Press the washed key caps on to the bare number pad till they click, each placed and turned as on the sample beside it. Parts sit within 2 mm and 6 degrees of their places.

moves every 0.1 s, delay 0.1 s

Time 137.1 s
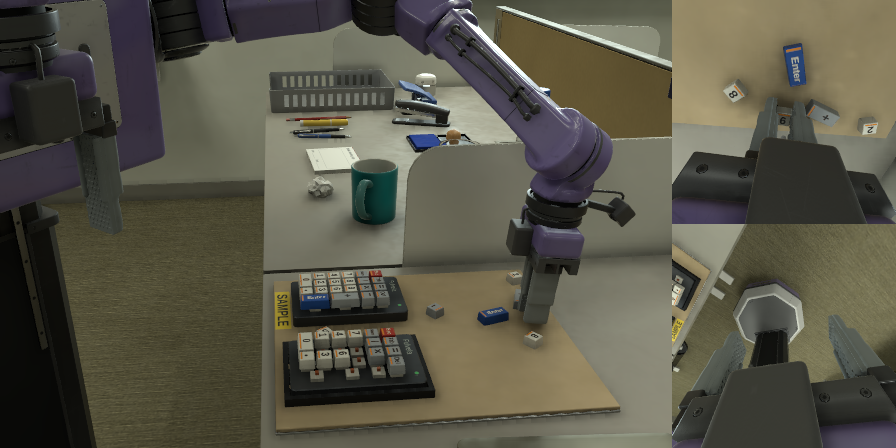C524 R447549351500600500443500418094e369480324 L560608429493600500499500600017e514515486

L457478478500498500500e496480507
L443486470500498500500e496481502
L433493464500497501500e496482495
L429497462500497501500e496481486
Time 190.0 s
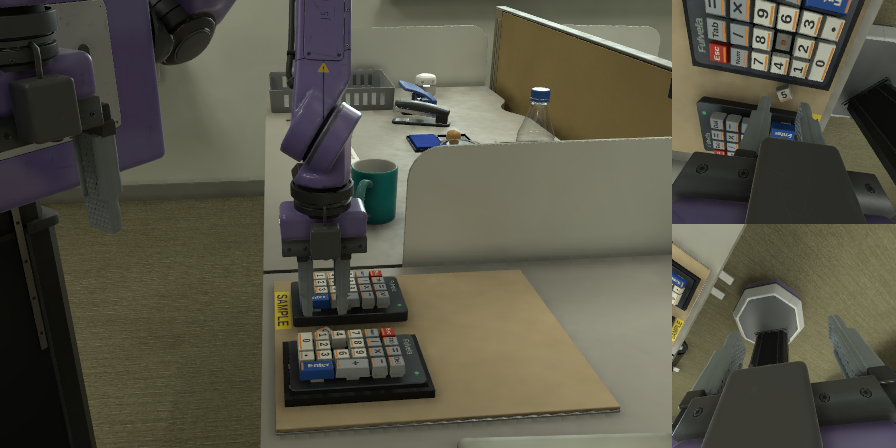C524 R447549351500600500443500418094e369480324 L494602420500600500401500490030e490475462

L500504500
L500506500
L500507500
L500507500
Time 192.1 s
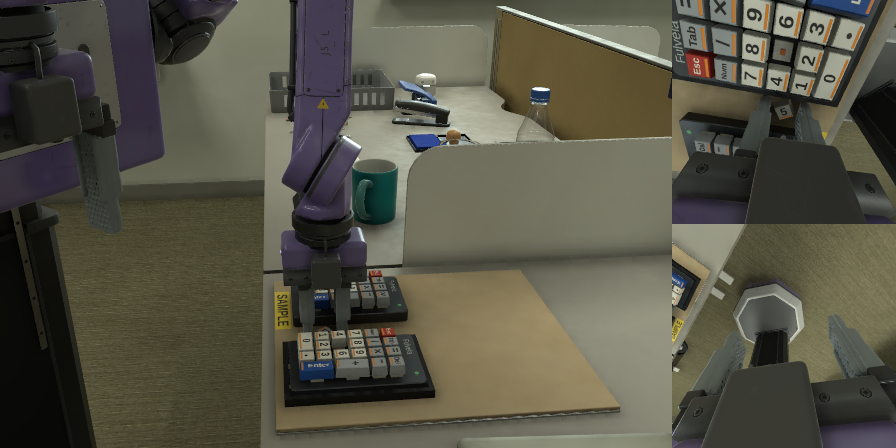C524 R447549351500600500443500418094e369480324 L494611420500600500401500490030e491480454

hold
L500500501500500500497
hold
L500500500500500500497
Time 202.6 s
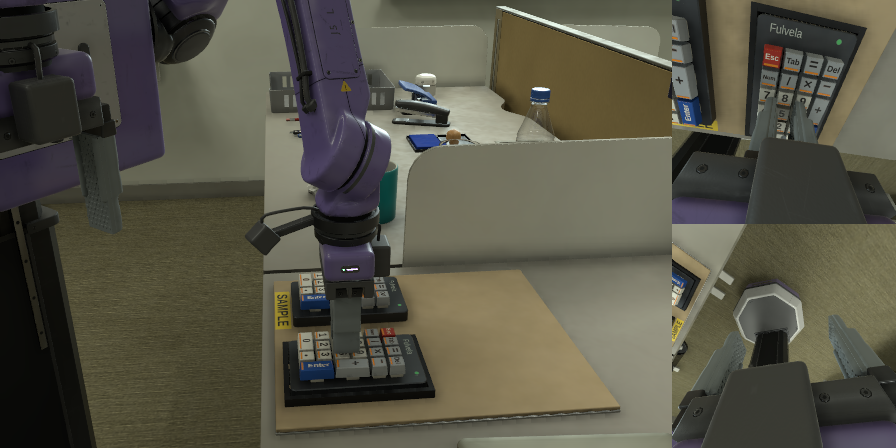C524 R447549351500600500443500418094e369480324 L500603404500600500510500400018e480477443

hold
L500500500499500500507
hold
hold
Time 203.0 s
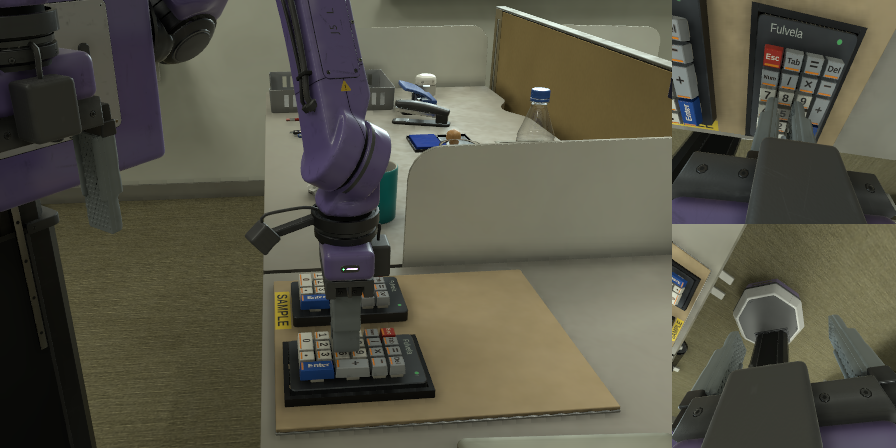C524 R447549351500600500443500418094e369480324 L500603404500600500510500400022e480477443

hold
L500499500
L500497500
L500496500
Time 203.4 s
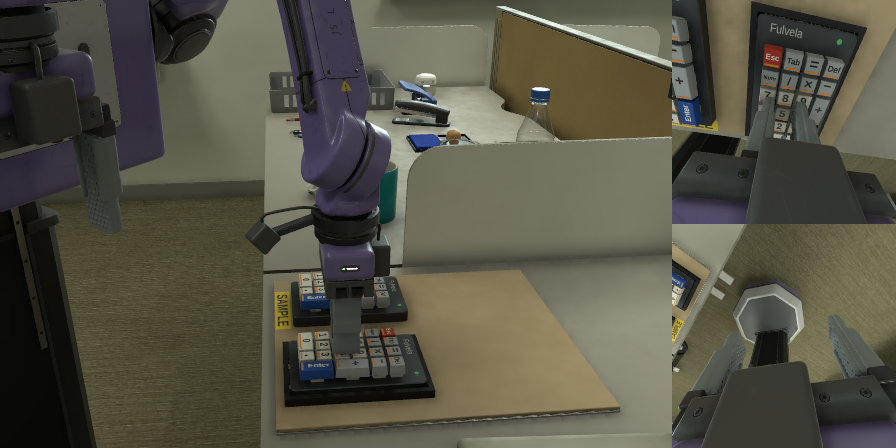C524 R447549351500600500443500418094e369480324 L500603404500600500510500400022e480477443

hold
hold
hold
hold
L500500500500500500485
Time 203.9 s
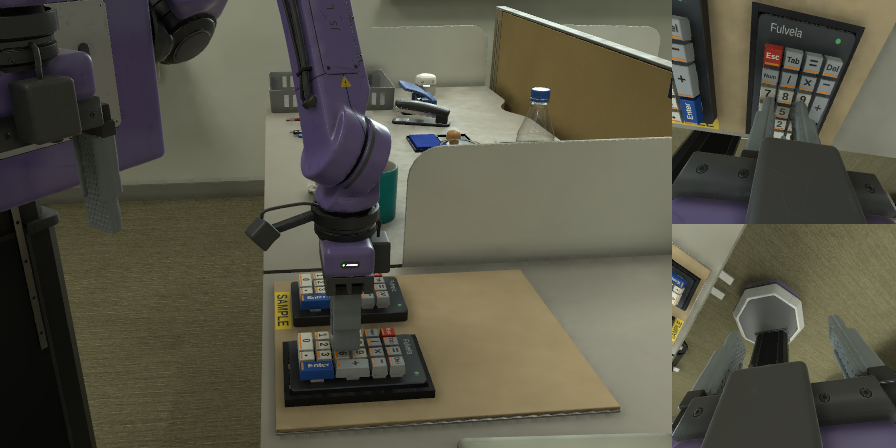C524 R447549351500600500443500418094e369480324 L500602404500600500510500400022e479476444

hold
hold
hold
L500501500
L500504500
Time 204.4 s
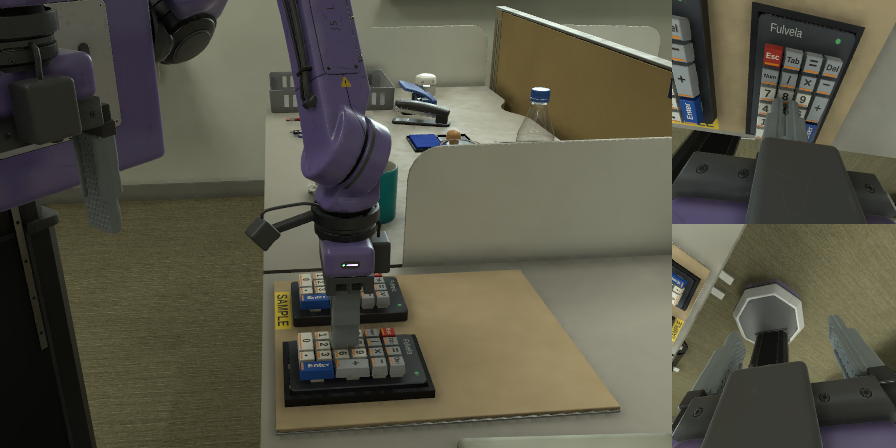C524 R447549351500600500443500418094e369480324 L500602404500600500510500400004e480476444

L500506500
L500507500
L500507500
L500509500
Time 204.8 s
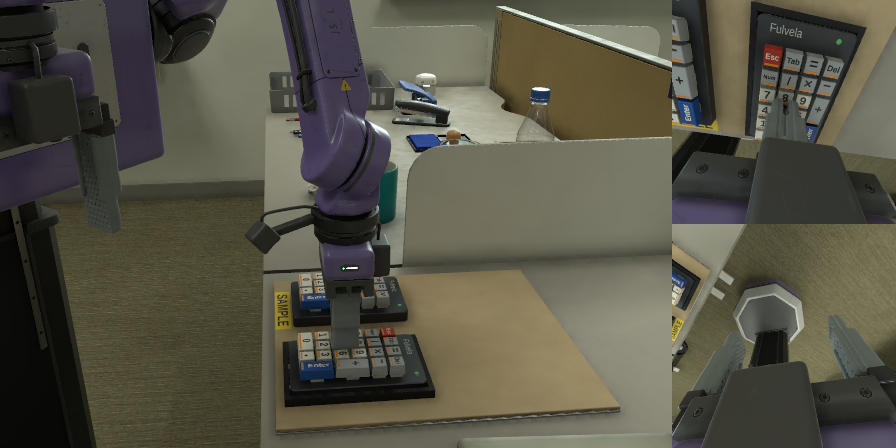C524 R447549352500600500443500418094e369480324 L500603404500600500510500400004e480477443

L500510500
L500510500
hold
hold
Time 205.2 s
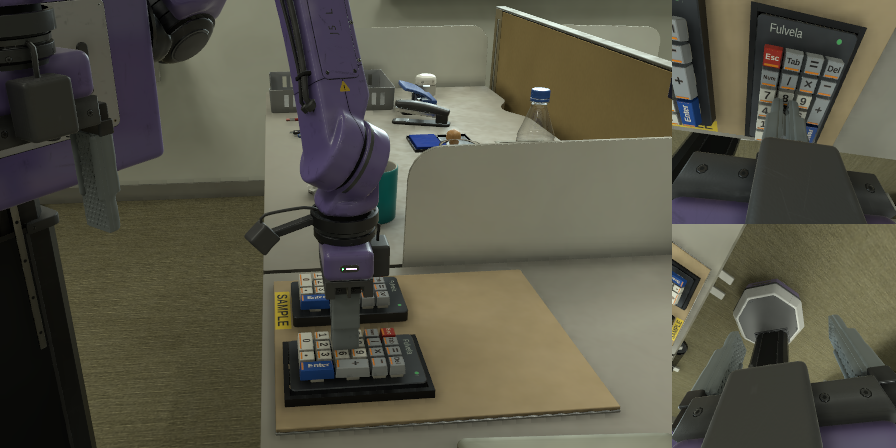C524 R447549352500600500443500418094e369480324 L500604404500600500510500400004e480477443

L500501500
L500490500
L499470498
L497449495500499500540e484472525
L495435493500499500540e480468530
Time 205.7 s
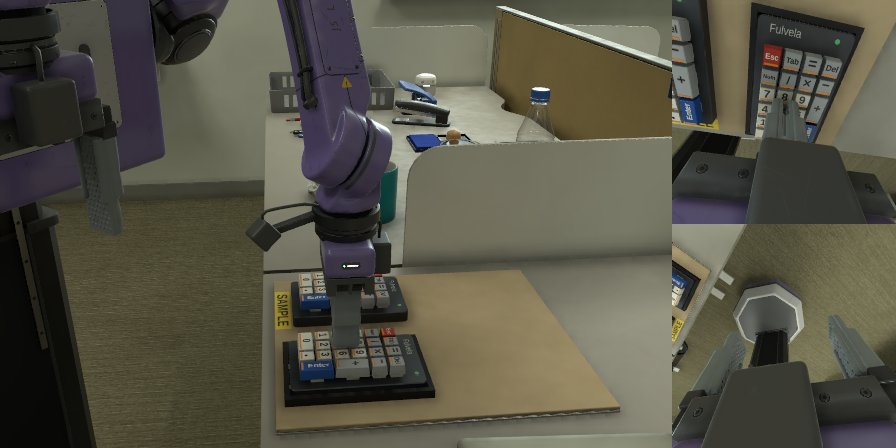C524 R448549351500600500443500418094e369480324 L501599404500600500510500400004e477472447

L495436494500500500540e480471530
L497454495501500500540e485480521
L499476497501500500540e493490511
L500493499501500500518e498498503
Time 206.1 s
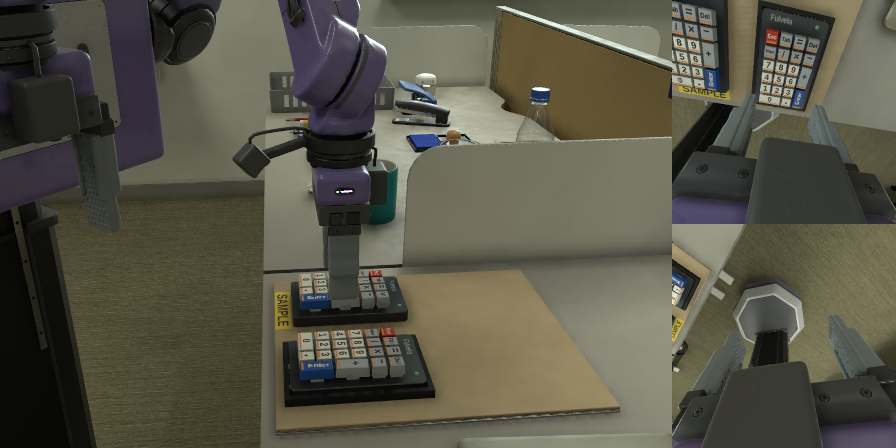C524 R447549352500600500443500418094e369480324 L499580402500600500510500400086e472465455

Le500500501
hold
hold
hold
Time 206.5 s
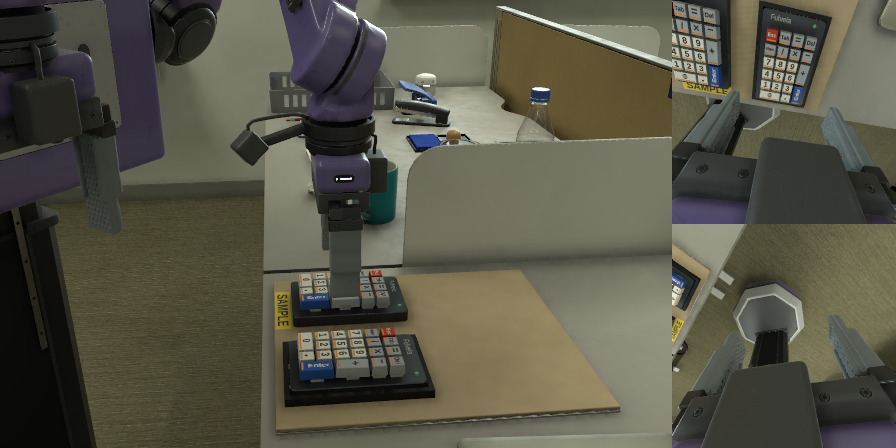C524 R447549351500600500443500418094e369480324 L499579402500600500510500400094e472465455

hold
hold
hold
hold
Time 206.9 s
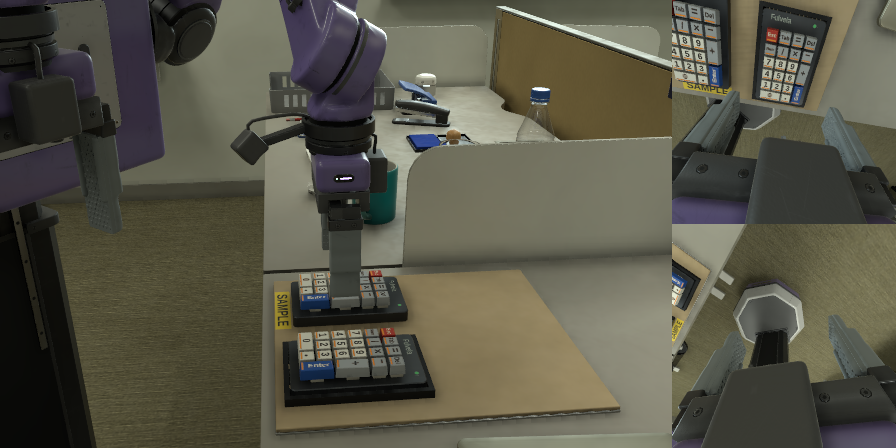C524 R447549351500600500443500418094e369480324 L499579402500600500510500400094e472465455

hold
hold
hold
hold
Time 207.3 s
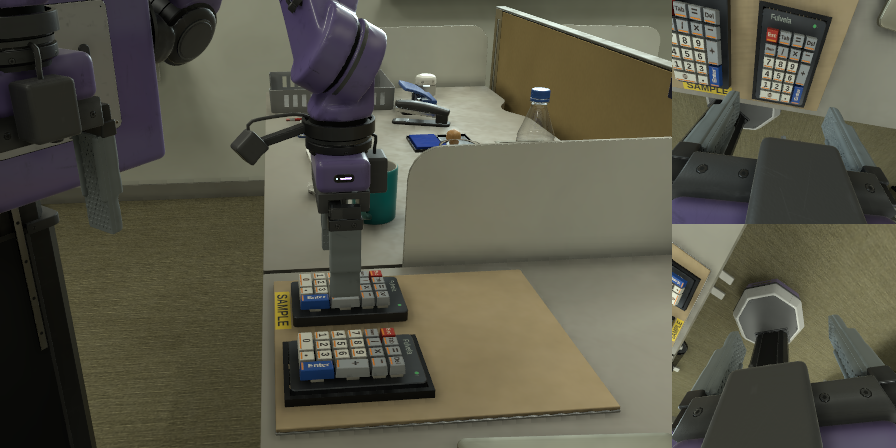C524 R447549351500600500443500418094e369480324 L499579402500600500510500400094e472465455

done
